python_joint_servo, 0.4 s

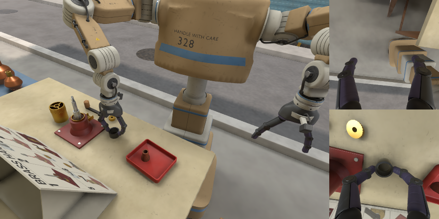R joints 97 28 -124 97 -59 2 67, 391 -252 827, 0 0 -100, -1 100 0, 38, tips 0 -28 146, 0 27 147. L joints -50 136 43 122 -61 14 -110, 338 330 955, 0 0 -100, 0 -100 0, 126, tips 0 75 146, 0 -74 147. Torso joints 509. Base. Camera 842 93 1368, -76 -23 -61, -33 94 6
right.servo_j([1.698, 0.489, -2.157, 1.694, -1.030, 0.029, 1.171])
right.gripper.move(0.038)
right.move_thumb(0.000, -0.028, 0.146)
right.move_index(0.000, 0.027, 0.147)
left.servo_j([-0.876, 2.368, 0.756, 2.122, -1.073, 0.242, -1.926])
left.gripper.move(0.126)
left.move_thumb(0.000, 0.075, 0.146)
left.move_index(0.000, -0.074, 0.147)
torso.move(0.509)
base.move(0.000, 0.000, 0.000)

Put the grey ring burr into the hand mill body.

right.servo_j([1.719, 0.497, -2.148, 1.713, -1.048, 0.039, 1.181])
right.gripper.move(0.023)
right.move_thumb(0.000, -0.017, 0.143)
right.move_index(0.000, 0.012, 0.142)
